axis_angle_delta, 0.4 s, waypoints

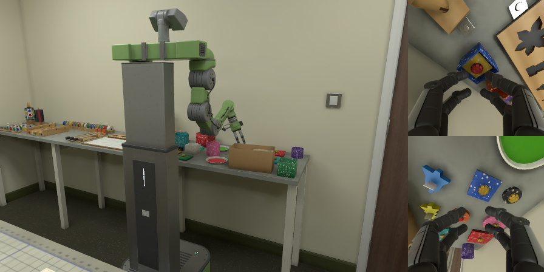R 521 -268 86, 15 -34 -93, 91 41 -1, 35, tips 18 -26 146, 18 25 147, -18 25 147, -18 -25 147. L 642 507 60, 21 24 -95, -75 67 1, 29, tips 18 23 146, 18 -21 146, -18 -16 144, -18 16 144. Base. Camera -1218 -864 544, 87 44 -22, 45 -89 0

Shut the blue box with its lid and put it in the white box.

right position: 0.0 0.1 -0.1; rotation: -0.07 -1.00 0.00 0.5; gripper: 3.5; thumb: 0.0 -0.1 0.0; index: 0.0 0.0 0.0; middle: 0.0 0.0 0.0; ring: 0.0 0.0 0.0
left position: -0.4 -0.8 5.0; rotation: 0.73 -0.10 -0.68 0.7; gripper: 2.9; thumb: 0.0 0.0 0.0; index: 0.0 -0.2 0.1; middle: 0.0 -0.7 0.2; ring: 0.0 0.7 0.2
base: 0.0 0.0 0.0
